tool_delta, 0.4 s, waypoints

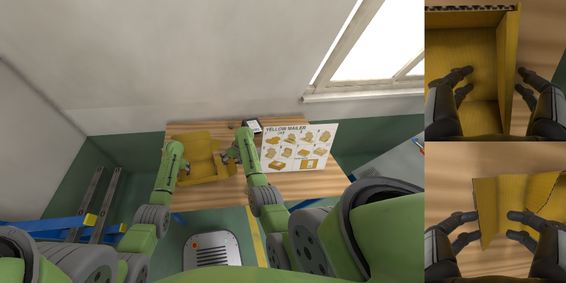R 107 769 431, -19 98 -3, -96 -19 -18, 43, tips 19 -33 131, 18 26 130, -18 26 130, -18 -32 130. L -202 807 381, -7 100 0, -99 -7 -13, 78, tips 18 47 147, 18 -47 146, -18 -49 146, -18 47 147. Base. Head -7 53. Camera 828, 0 79 61, 100 0 0

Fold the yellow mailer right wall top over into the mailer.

R499485486497501500497t500504500i500499500m500499500r500504500 L502500515495501499512t500500500i500489501m500493500r500500500
